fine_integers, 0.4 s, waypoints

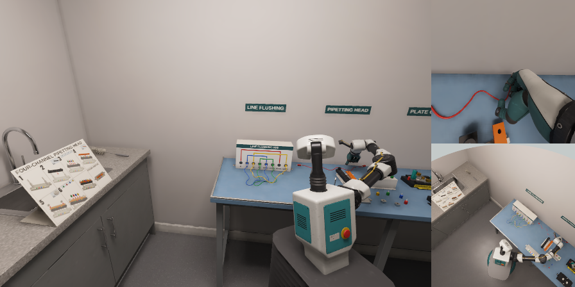R 494 -724 50, 17 8 -98, 44 -90 0, 10, tips 17 29 106, 18 65 108, 6 43 74, -10 40 66, -21 39 59. Base. Camera -509 696 746, 87 -34 -34, -36 -93 0
49356,-72429,4993,-30043,-7026,-2890,977,1736,2920,10639,1765,6490,10782,599,4305,7399,-952,4006,6571,-2112,3871,5919,0,0,0

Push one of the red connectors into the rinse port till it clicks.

54454,-63554,7039,-28889,-10029,-3928,1019,1740,2899,10594,1708,6428,10746,596,4313,7418,-956,3996,6571,-2085,3876,5923,12,9,6
